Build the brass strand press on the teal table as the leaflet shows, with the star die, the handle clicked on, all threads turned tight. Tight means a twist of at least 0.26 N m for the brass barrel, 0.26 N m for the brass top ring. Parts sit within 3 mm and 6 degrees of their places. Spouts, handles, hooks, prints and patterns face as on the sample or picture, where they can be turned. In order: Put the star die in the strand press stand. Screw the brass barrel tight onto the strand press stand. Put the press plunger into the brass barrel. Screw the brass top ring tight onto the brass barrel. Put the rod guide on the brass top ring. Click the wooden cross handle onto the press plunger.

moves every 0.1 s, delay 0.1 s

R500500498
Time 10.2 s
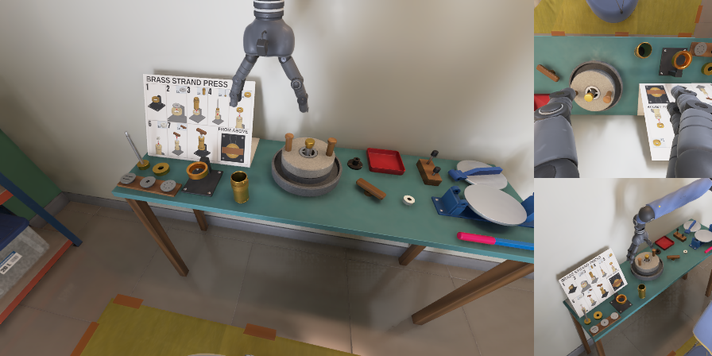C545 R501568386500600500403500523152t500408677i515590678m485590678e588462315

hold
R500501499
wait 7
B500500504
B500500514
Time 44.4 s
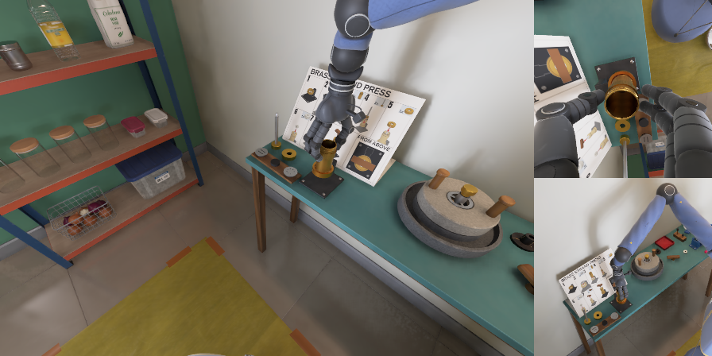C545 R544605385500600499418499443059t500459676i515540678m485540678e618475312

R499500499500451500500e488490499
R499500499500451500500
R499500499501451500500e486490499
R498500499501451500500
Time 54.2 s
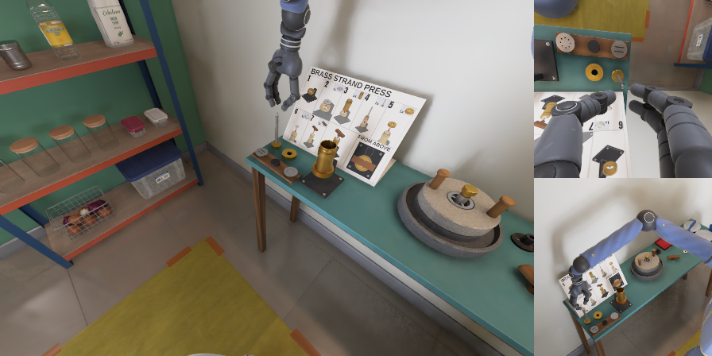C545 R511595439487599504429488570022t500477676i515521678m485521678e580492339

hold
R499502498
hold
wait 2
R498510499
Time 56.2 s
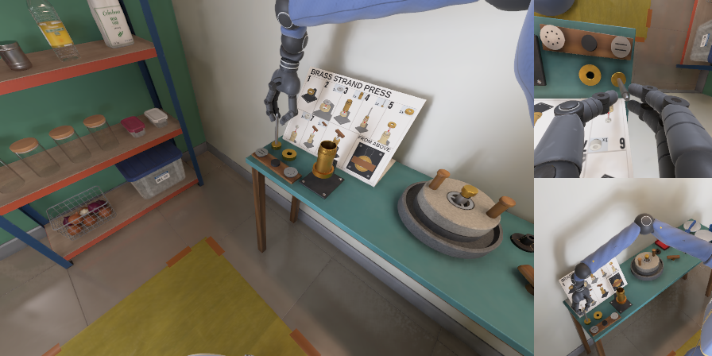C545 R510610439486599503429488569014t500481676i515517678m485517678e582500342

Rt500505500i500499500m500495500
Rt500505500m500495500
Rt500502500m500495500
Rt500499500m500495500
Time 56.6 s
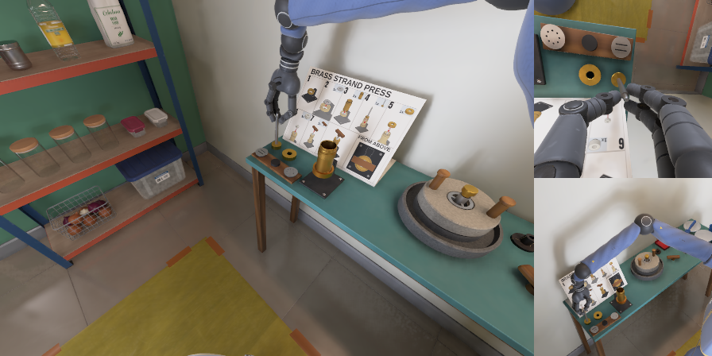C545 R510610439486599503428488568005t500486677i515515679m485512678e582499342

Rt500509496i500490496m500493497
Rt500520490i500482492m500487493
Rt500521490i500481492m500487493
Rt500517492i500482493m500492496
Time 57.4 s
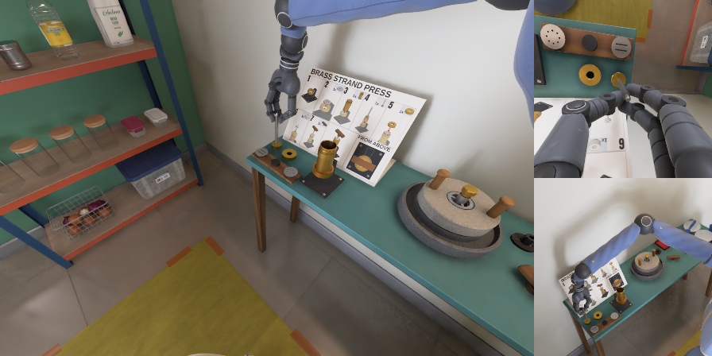C545 R510610439486599503428488568000t500490675i515515679m485502675e582499342

Rt500520489i500477490m500490495
Rt500521489
Rt500522488i500476489m500489494
Rt500524487i500474488m500488493
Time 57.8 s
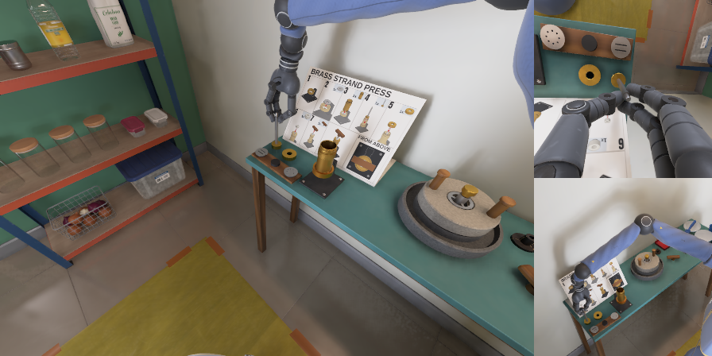C545 R510610439486599503428488568000t500491675i515514679m485501675e582499342

R499498498
R499497498
R500492497
R502487495
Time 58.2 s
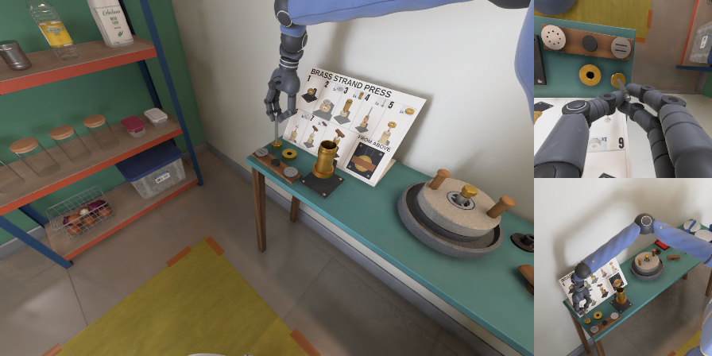C545 R510609439486599503428488568000t500491675i515514679m485500674e582499342

R505480491
R508472486
R511466481500500500500
R514462477e513481486
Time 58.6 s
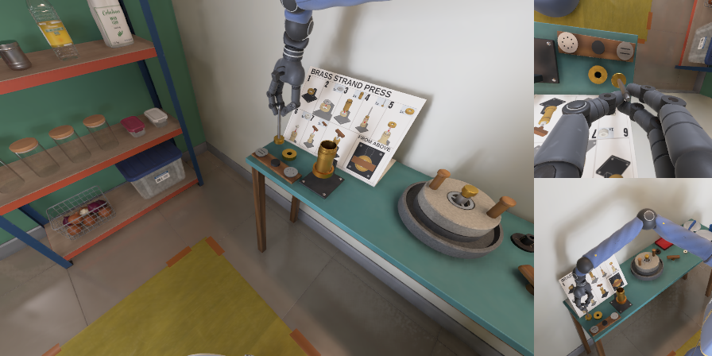C545 R513599434486599504428488568000t500491675i515514679m485500674e586494338

R516460474e515478483
R518459470e518478481
R520461467e520480480
R522464466e522481478
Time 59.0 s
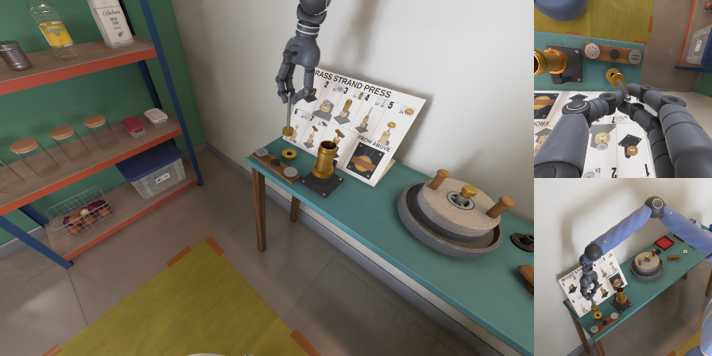C545 R521582423486599504428487568000t500491675i515514679m485500674e597482328

R523468464e524484477
R525472461e527486475
R526477459e529490475
R526483459e530494476
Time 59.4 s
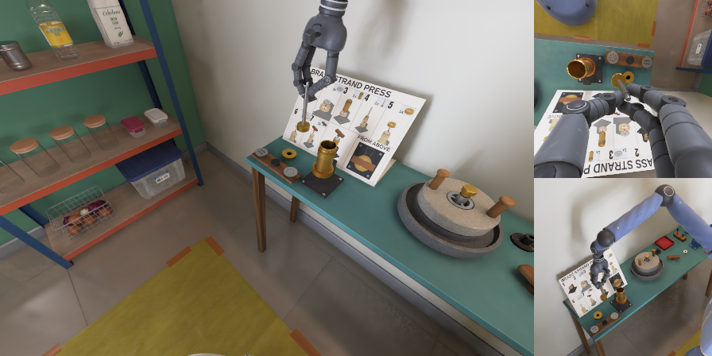C545 R532568407486599505428487568000t500491675i515514679m485500674e611473315

R524490462e528497478
R522496466e525500482
R517500472e520503487
R512502478e515504492
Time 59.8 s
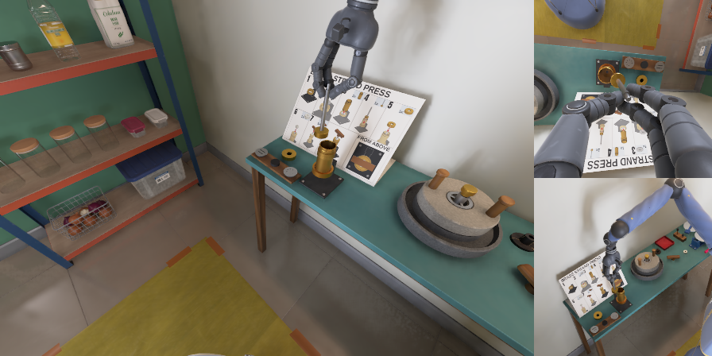C545 R542564392486599504428487568000t500491675i515515679m485500674e625470303

R508503485t500523488i500473487e510505497
R504503492e504505501
R501503496e500505504
Re499504505
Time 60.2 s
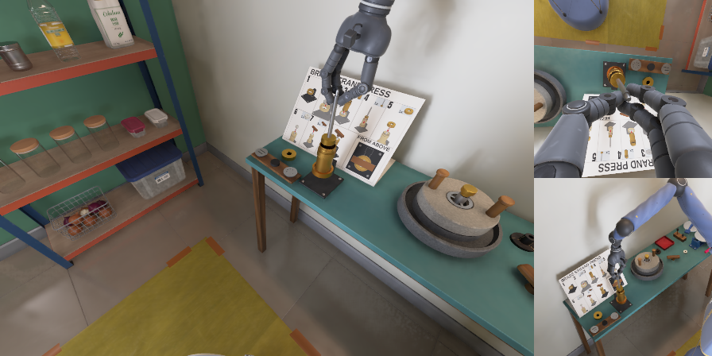C545 R546565387486599504428488568000t500491675i515514679m485500674e631470298

hold
hold
hold
R498500499
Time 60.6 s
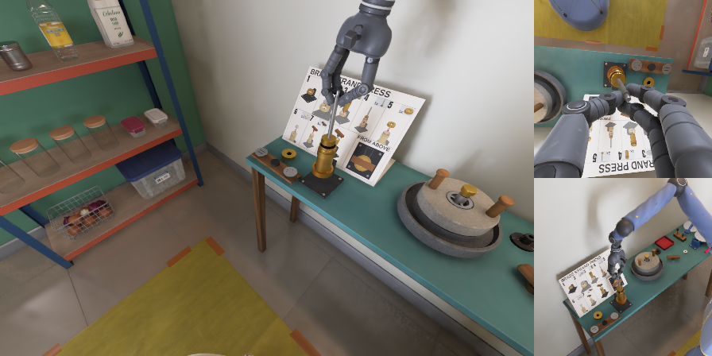C545 R546566386486599503428488568000t500491675i515515679m485500674e631471298

R498501498
R499502498
R499502498
R499501498
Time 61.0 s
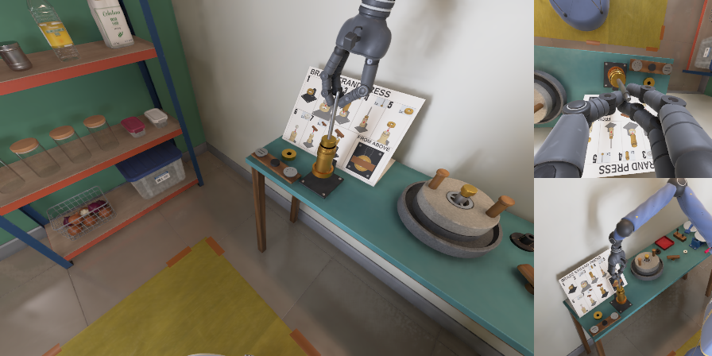C545 R546567386486599503428488568000t500491675i515514679m485500674e631471298

R499501498
R499502499
R498503499
R498503499
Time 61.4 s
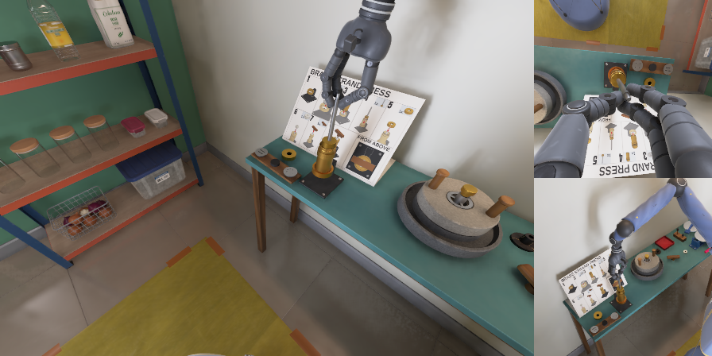C545 R546568386486599503428488568000t500491675i515514679m485500674e632472299

R498503499
hold
hold
hold
R499506499
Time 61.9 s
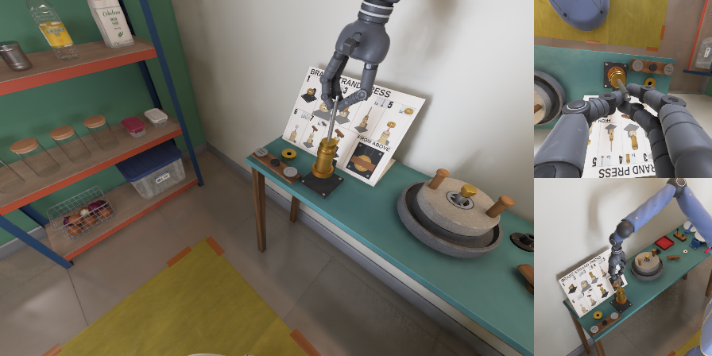C545 R546569386486599503428488568000t500491675i515514679m485500674e632472299

R499514499
R500524499i500472486e503514511
R500530499e504517512
R499533499e505519513
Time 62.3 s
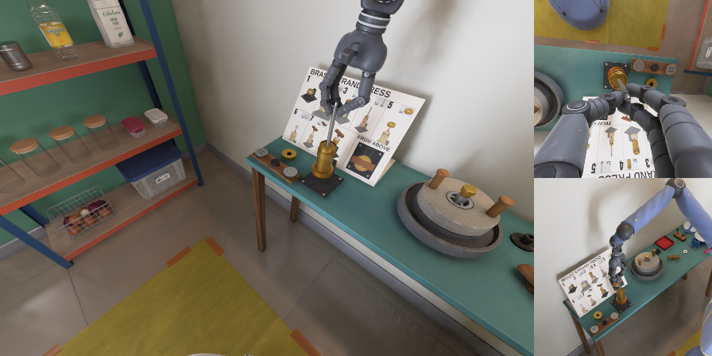C545 R546575386486599503428488568000t500491675i515514679m485500674e633475301

R500533499e505520513
R500527499e504517511
R499520498
R499512499
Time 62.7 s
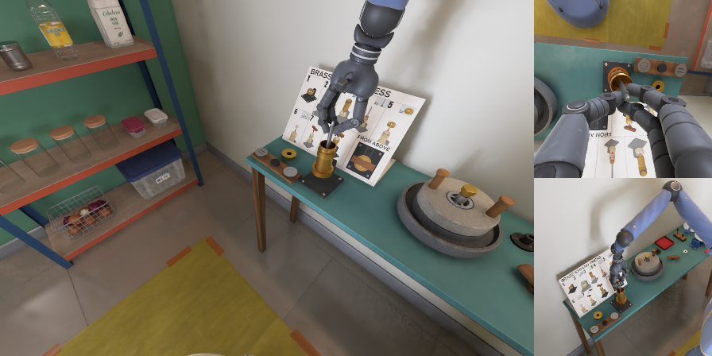C545 R547588386486599503428488568000t500491675i515514678m485500674e635482305

R499508499
R499504499
hold
hold
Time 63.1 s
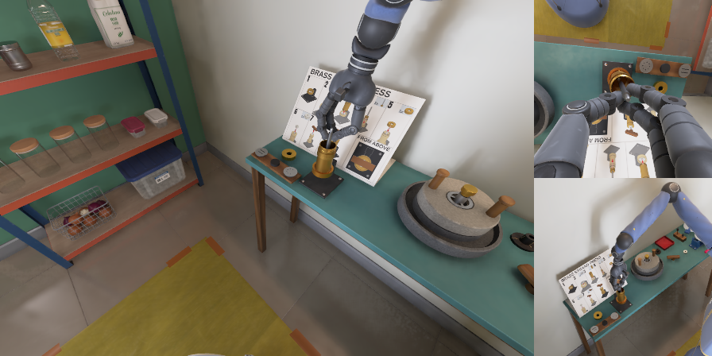C545 R547592386486599503428488568000t500491675i515514678m485500674e636484306

Rt500517491i500478490m500491495
R498500499t500506497i500492497m500497498
Rt500499500i500501500m500501500
Rt500498500i500502500m500502500
Rt500497500i500503500m500503500
R499499499t500496500i500504500m500504500
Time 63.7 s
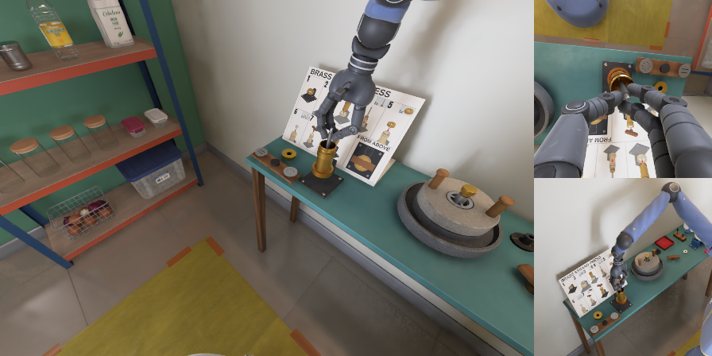C545 R547592386486599503428488568000t500489676i515516679m485502675e636484306

R499490499t500486500i500511499m500517502
R498480500500498500500i500508499m500518503
R495475503500490499500t500491501i500504500m500515503e487487501
R491479508500480499500m500509502e477484506
